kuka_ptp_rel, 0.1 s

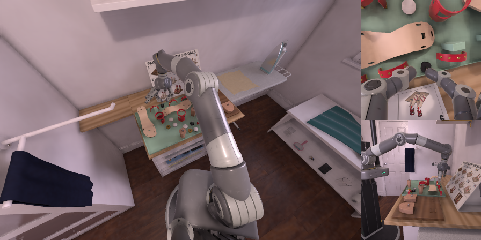R joints -23 60 19 51 -38 95 -101, 637 383 83, -19 1 -98, -32 95 7, 15, tips 0 -21 176, 30 124 158, 0 18 178, -30 123 159. Torso joints 814. Camera 12 169 757, 56 9 -82, 15 -99 0

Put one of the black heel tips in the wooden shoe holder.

PTP_REL {A1 -0.74, A2 1.27, A3 -0.26, A4 -2.01, A5 -0.37, A6 1.09, A7 -0.08}
GRIP(18.2)
